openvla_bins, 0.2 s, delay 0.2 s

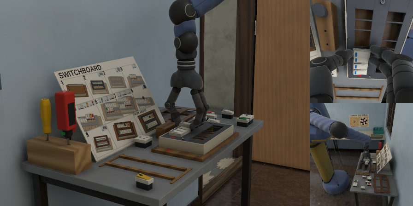R 106 61 1415, 2 97 23, 85 10 -51, 39, tips 0 -32 176, 15 30 178, -15 30 178. Camera 467, -2 -97 -23

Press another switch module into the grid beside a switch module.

128 128 128 128 128 128 42 128 125 129 128 129 129 128 131 128
